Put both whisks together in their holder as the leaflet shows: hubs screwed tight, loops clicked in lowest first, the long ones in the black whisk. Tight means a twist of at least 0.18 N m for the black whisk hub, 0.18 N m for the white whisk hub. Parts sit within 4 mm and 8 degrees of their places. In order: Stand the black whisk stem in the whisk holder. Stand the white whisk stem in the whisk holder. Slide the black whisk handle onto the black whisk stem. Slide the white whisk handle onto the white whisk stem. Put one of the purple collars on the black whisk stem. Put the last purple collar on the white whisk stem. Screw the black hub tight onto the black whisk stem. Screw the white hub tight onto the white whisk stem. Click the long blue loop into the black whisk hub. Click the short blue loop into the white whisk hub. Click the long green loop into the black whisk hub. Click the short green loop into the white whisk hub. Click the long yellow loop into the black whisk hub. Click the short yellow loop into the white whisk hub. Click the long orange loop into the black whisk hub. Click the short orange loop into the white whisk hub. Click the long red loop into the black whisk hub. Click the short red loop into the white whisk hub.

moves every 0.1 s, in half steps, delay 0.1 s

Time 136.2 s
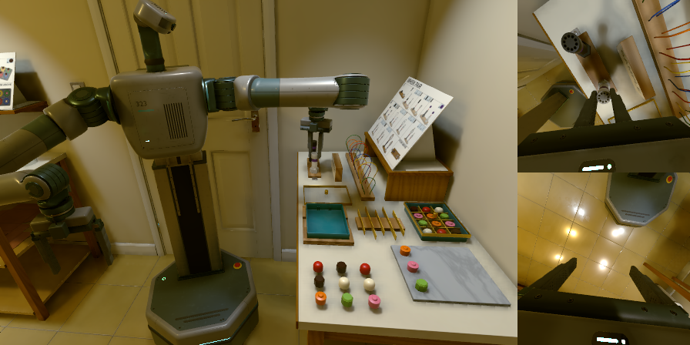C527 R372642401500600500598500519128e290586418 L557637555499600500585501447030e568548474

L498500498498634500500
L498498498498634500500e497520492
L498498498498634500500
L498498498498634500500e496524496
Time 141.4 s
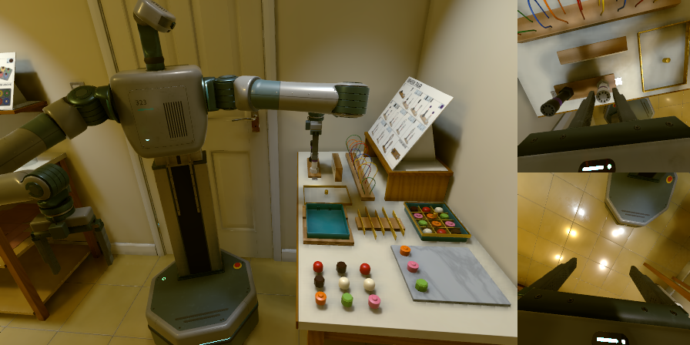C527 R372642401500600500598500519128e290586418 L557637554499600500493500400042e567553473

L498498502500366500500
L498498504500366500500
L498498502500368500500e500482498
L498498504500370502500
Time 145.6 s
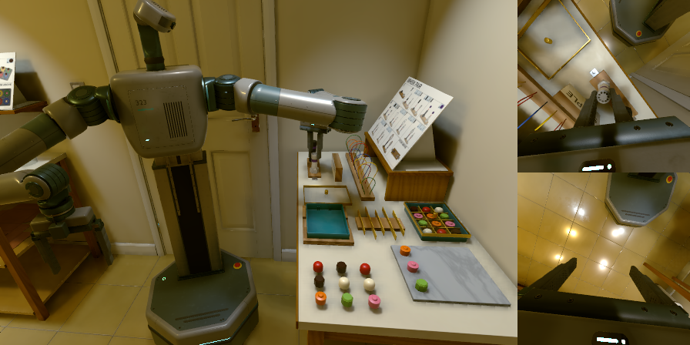C527 R372642401500600500598500519128e290586418 L557637554501600500427501568030e566564471

L496500502500634502500e494530500
L496500502500634502500
L496500502500634500500e492536497
L496500502500634500500
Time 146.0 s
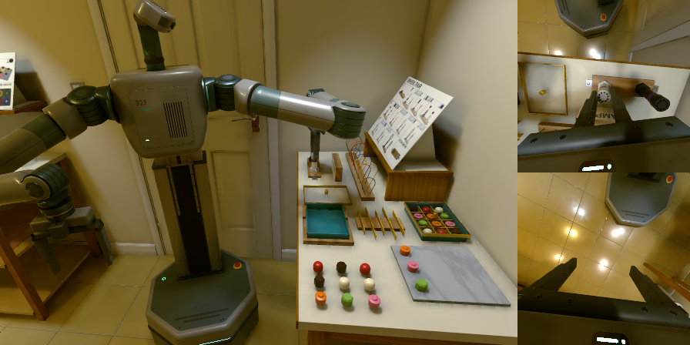C527 R372642401500600500598500519128e290586418 L557637554500600499498501600030e565569471

L498500502500634500500
L498500502500630500500
L498500502500610500500e492528499
L498500502500582500500
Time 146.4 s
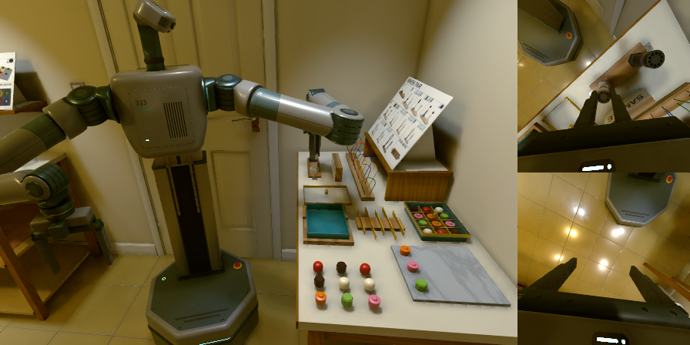C527 R372642401500600500598500519128e290586418 L557637554500600499570501571030e564574471

L498500502500548500500
L498500500500522500512
L498498500
L498496502500496500500
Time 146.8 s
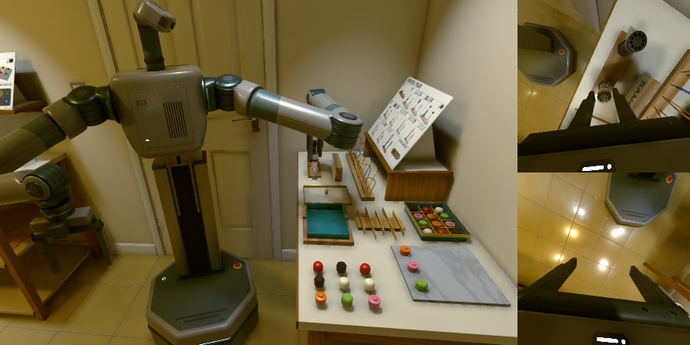C527 R372642401500600500598500519128e290586418 L557637554500600499588501548042e563577471

L498496502500468500500
L498498502500438500500
L498498502500406500500e502482496
L498498502500386500500
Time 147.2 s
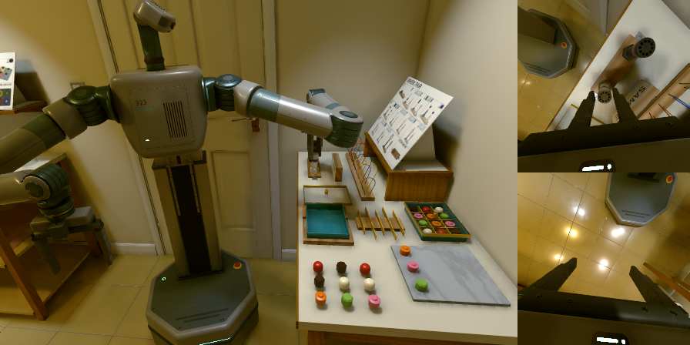C527 R372642401500600500598500519128e290586418 L557637554500600499575501566042e564576471

L498498502500374500500
L500498500500370500500
L500498502500370500500e502474494
L500498502500370500500
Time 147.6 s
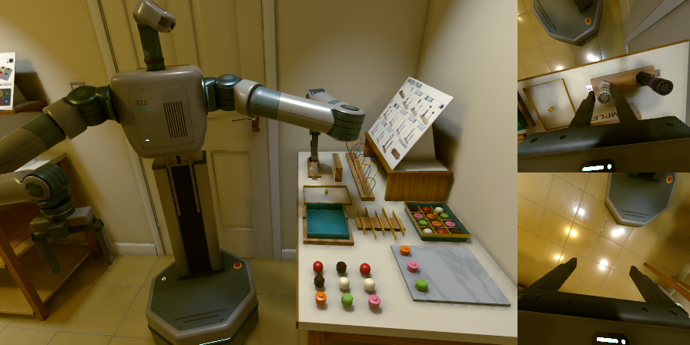C527 R372642401500600500598500519128e290586418 L557637554500600499510501600042e565571471

L498498502500372500500
L498498500500372500500
L498498500500372500500e500478494
L498498500500370500500
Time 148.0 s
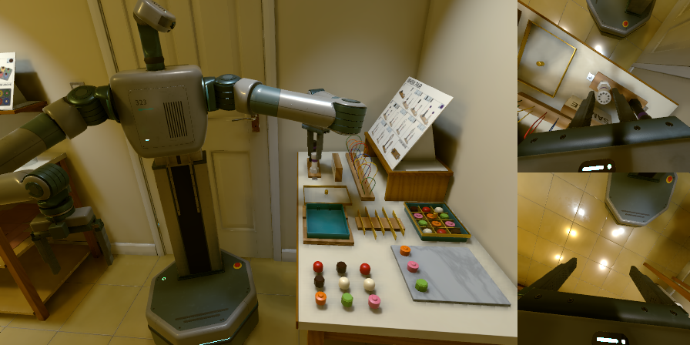C527 R372642401500600500598500519128e290586418 L557637554500600500437500578042e565566471

L498500502500370500500
L500498502500370500500
L500498502500370500500e500478496
L500498502500370500500
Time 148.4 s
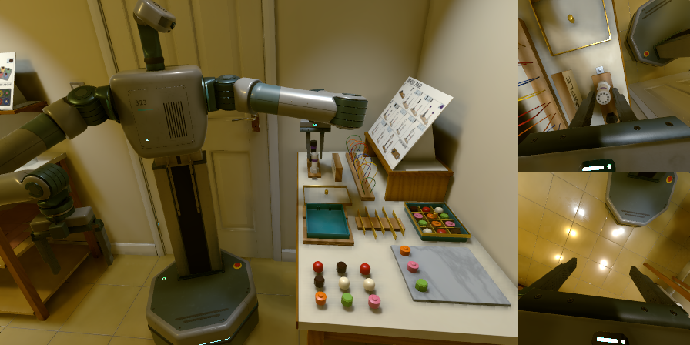C527 R372642401500600500598500519128e290586418 L557637554500600500401500511042e566561471

L498498502500370500500
L498500502500372500500
L498498502500372500500e500482496
L500498502500372500500
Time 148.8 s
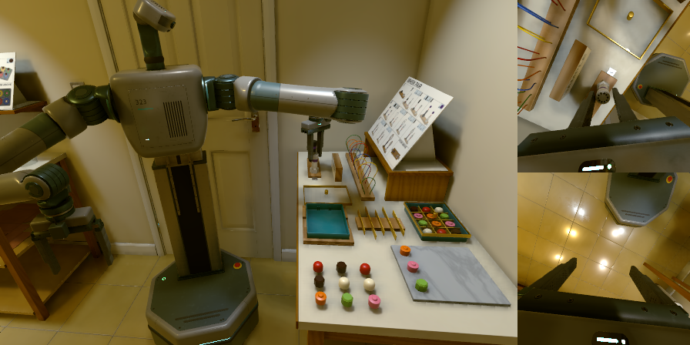C527 R372642401500600500598500519128e290586418 L557637554500600500422500438042e567557472

L500498502500370500500
L500498502500370500500e502478500
L498498504502370500500
L498498502500370500500
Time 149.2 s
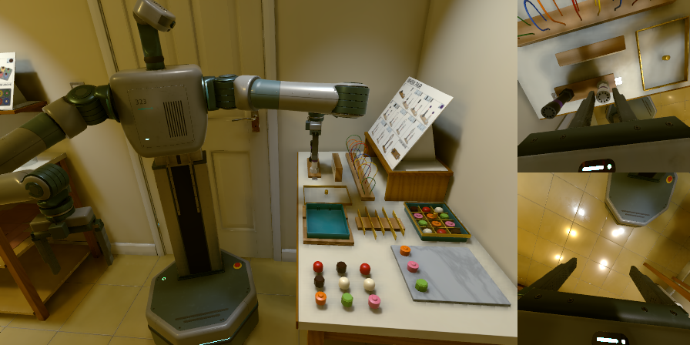C527 R372642401500600500598500519128e290586418 L557637554499600500488500401042e567553473

L498498502500370500500e502482504
L498498502500370500500
L498498502500372500500
L498500502500376500500e500484500
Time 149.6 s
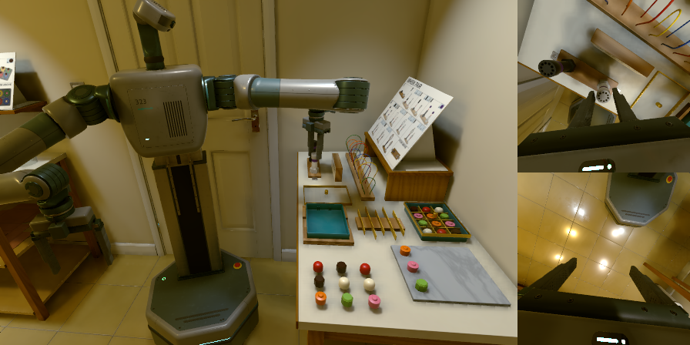C527 R372642401500600500598500519128e290586418 L557637554499600499562500422042e568550474

L498498502500394500500
L498498502500420502500
L498498502500454500500
L498498502500480500500
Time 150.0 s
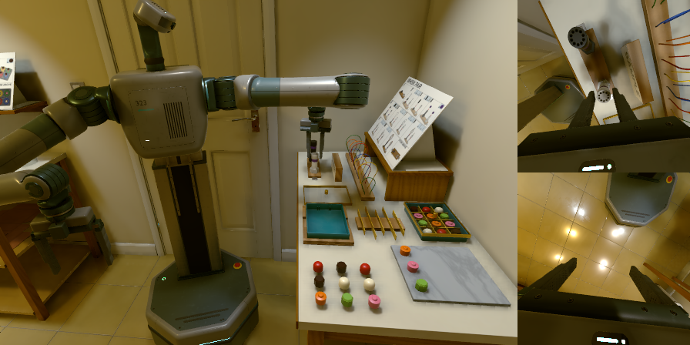C527 R372642401500600500598500519128e290586418 L557637554499600499596500470042e568547475

hold
L498498502
hold
L498500502500500500460
L498498502500500500460
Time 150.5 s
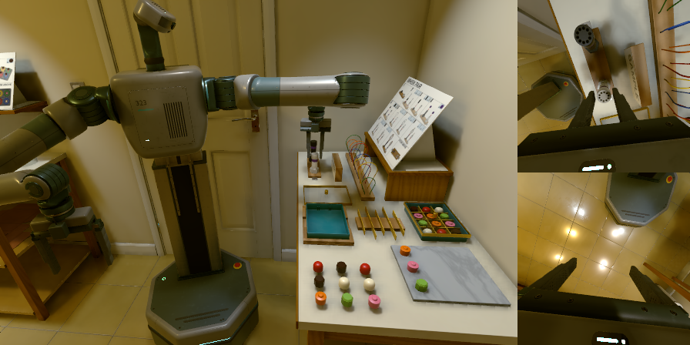C527 R372642401500600500598500519128e290586418 L557637554499600499597500475042e568547475

L498498502500500500469
hold
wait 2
L498500502500530500500
L500500502500562500500
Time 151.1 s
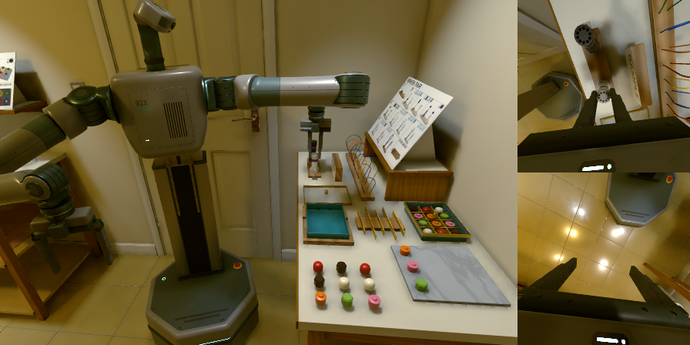C527 R372642401500600500598500519128e290586418 L557637554499600499597500475031e568547475

L500500502500594500500e497518492
L500500500500612500500
L500500500500622498500
L500500500498626498500
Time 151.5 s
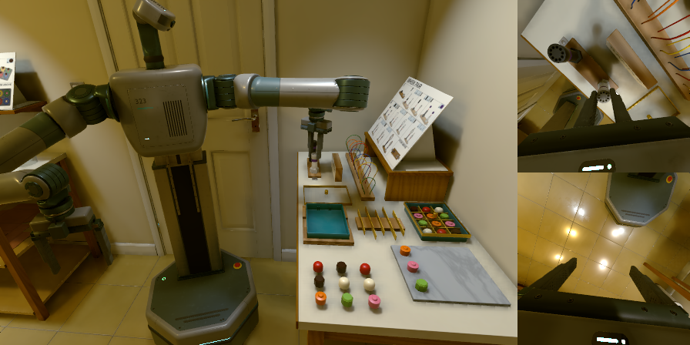C527 R372642401500600500598500519128e290585418 L557637554499600500569501427031e568549474

L500500500498626498500e497522492
L500500500498626500500
L500500498498628500500
L498500498498628500500e495520490
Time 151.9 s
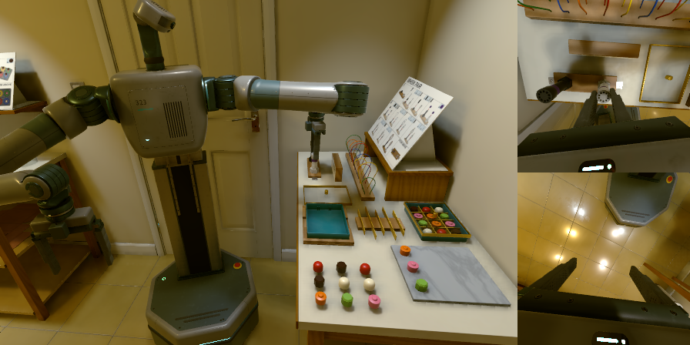C527 R372642401500600500598500519128e290586418 L557637555499600501500501400031e567553472

L498500498496628500500
L498500498496626500500
L498500498496626500500e498522498
L496500498496626500500
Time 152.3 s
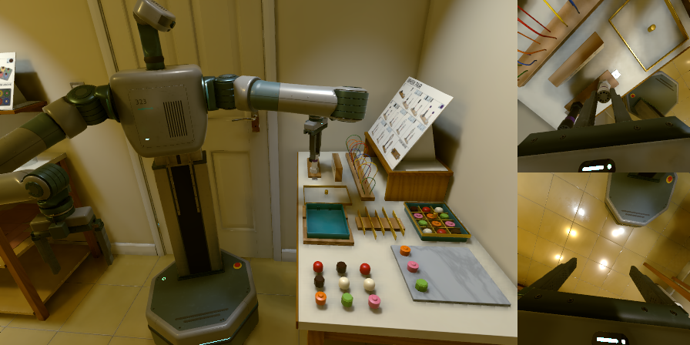C527 R372642401500600500598500519128e290586418 L557637555500600501430501428031e566556471

L496500498498626500500
L496500498498626502500e496522498
L496500498498626502500
L496500498498628502500e496526500
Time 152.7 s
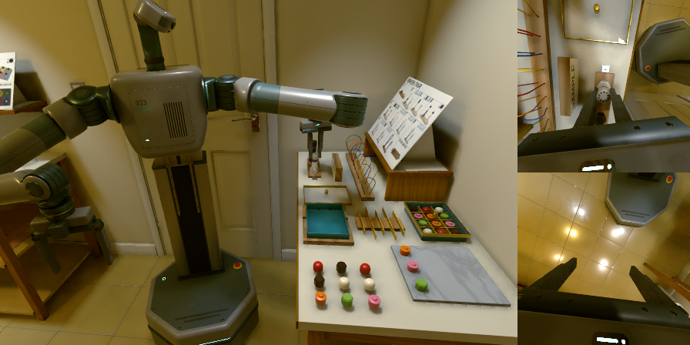C527 R372642401500600500598500519128e290586418 L557637554501600501400501496031e566560471

L496500500498628502500
L496500500498622502500
L496500500498602502500e496524498
L496500500498574502500
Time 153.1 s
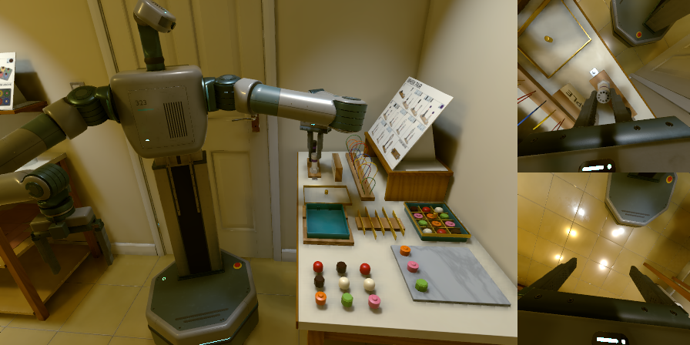C527 R372642401500600500598500519128e290586418 L557637554501600500424500565031e566564471

L496500500500544500500
hold
hold
hold
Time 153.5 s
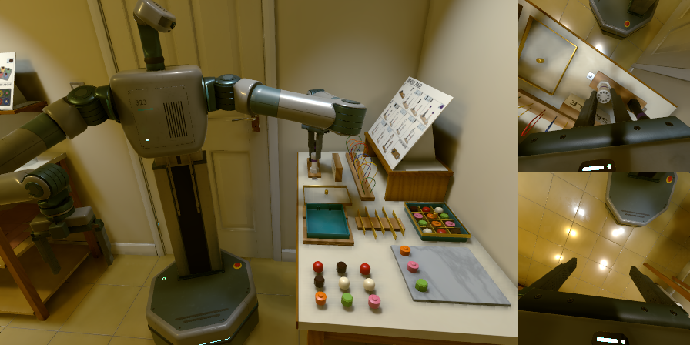C527 R372642401500600500598500519128e290586418 L557637554501600500442500582031e565566471

hold
L496500500500490502500
L496498500500480502500
L496498500500480502500
L496498500498488500512
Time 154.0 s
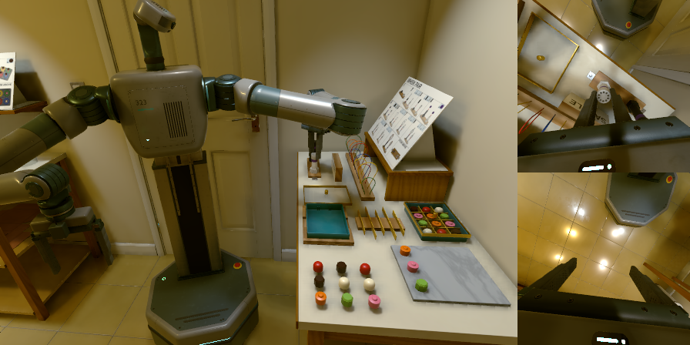C527 R372642401500600500598500519128e290586418 L557637554501600500437500578031e565566471

hold
hold
hold
hold
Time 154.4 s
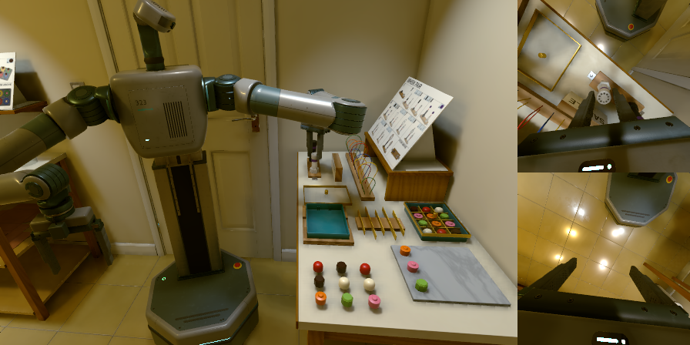C527 R372642401500600500598500519128e290586418 L557637554501600500435501576043e565566471

hold
L498478502
L500456500500498500500
L515434493500492500500
L533428482498484500540
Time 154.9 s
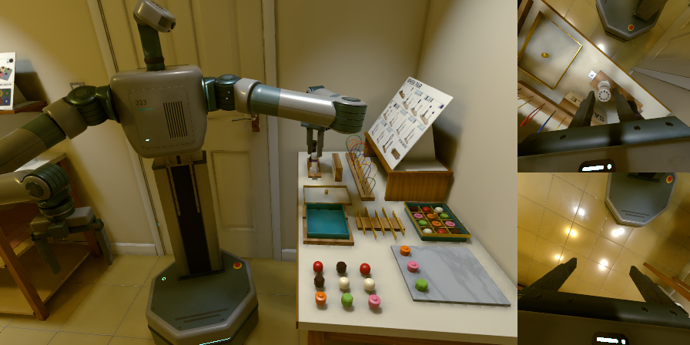C527 R372642401500600500598500519128e290586418 L557633554501600500434501575043e566565471

L556442470498474498500e484484471
L571466463496466498500
L581486457496462496500
L585494454496460496500
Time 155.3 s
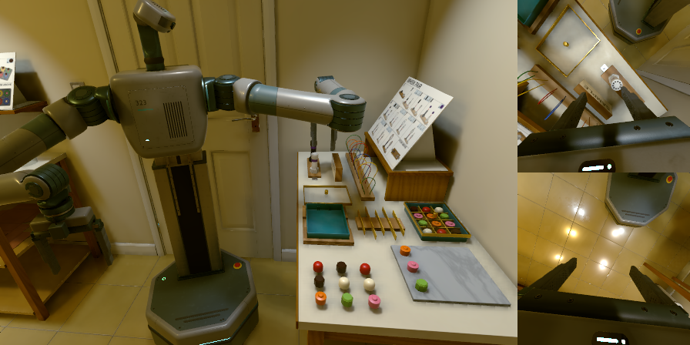C527 R372642401500600500598500519128e290586418 L567624549501600499423502564083e564561467

L585498456496460494500
L583498455496458494500
L583498455496458494500
L585498456496460494500
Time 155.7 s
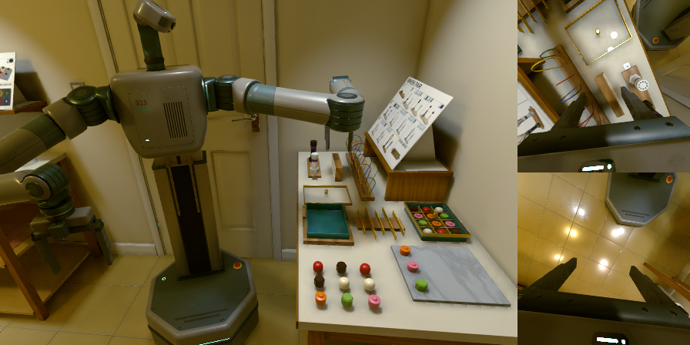C527 R372642401500600500598500519128e290586418 L582624541504600498410505543083e560559461

L585498456498460494500
L583498457498460494500
L571498463498466494500
L554498472498474494500
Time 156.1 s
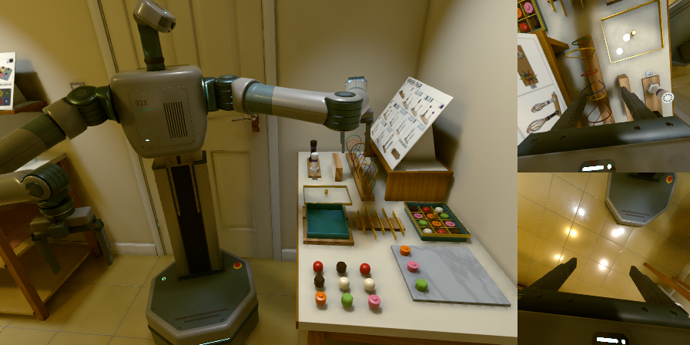C527 R372642401500600500598500519128e290586418 L597624533507600498402507520083e558557458

L531498486
hold
L502498500500498498500
hold
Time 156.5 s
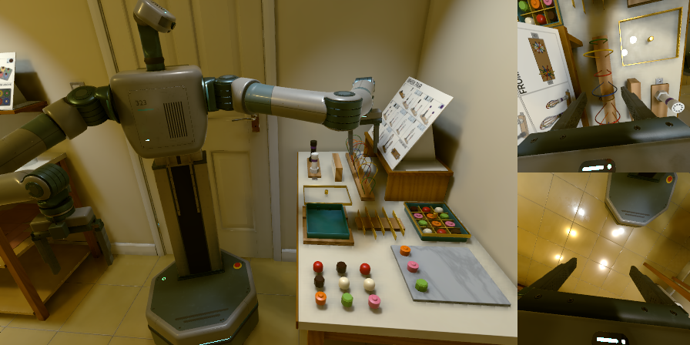C527 R372642401500600500598500519128e290586418 L603624530509600499401509512083e557557457

hold
L495498508
L495500514
L497516514
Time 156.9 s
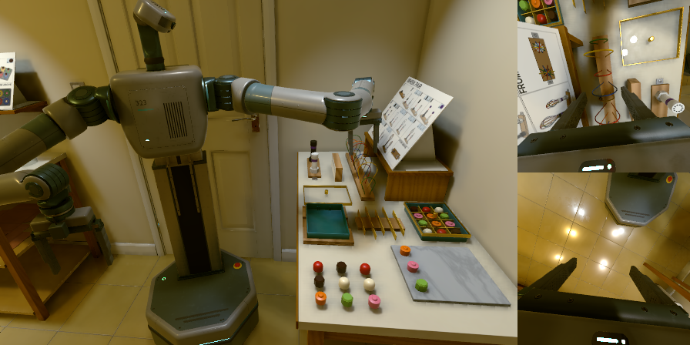C527 R372642401500600500598500519128e290586418 L603624530510600499401510511083e557557456

L501536508
L504556502
L506564500e498536502
L504556500
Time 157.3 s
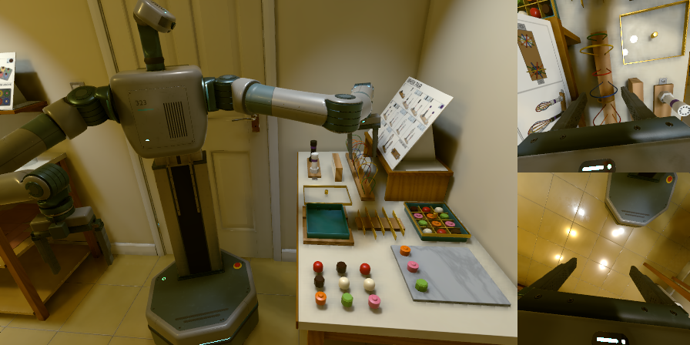C527 R372642401500600500598500519128e290586418 L603631531509600499401510511083e558559458

L502540502
L500520502
hold
hold
